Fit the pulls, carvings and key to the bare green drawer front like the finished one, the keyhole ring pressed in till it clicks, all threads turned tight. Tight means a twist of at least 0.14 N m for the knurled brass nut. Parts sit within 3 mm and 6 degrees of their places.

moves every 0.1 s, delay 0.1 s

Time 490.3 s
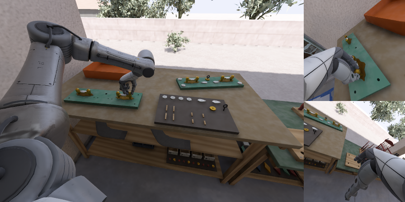C539 R652554270500600500549500587103t509490633i525612635m507613635r489613631e609485166 L465601398500600500599500490011t516465634i526436636m507439635r489453560e420522351 E529539

Lt498486496
Lt498485495
Lt498485495
Lt497485495
L499500499500502500500t497486496
L499500499500508500500t497486496
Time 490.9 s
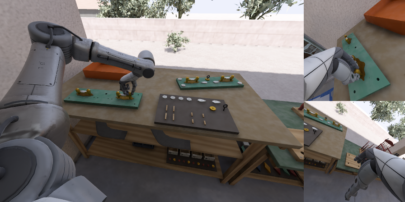C539 R652554270500600500549500587103t509490633i525612635m507613635r489613631e609485166 L465601398500600500599500489011t516465634i526436636m507439635r489453560e420522351 E529539

L499500499500516500500t497486496
L499500499500527500500t497485495
L499500499500538500500t497486495e476498489
L499500499500547500500t497486495
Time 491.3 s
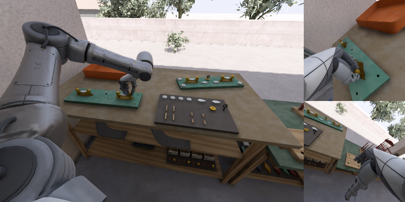C539 R652554270500600500549500587103t509490633i525612635m507613635r489613631e609484166 L465601398499600500592501460011t516465634i526436636m507439635r489453560e413522348 E529539

L499500499500554499500t497486496
L499500499500556499500t497486496
L500500499500556499500t497486496e457500469
L500500499500556499500t497486496
